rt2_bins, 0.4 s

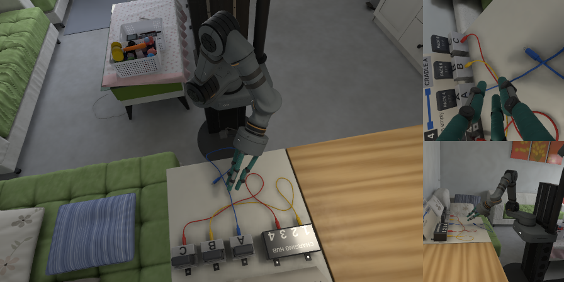R 543 -73 840, 56 -47 -69, -82 -42 -38, 25. Base. Camera 790 -115 1582, -50 0 -86, 15 99 -9

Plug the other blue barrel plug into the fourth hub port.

0 83 131 123 129 128 78 205 128 128 128
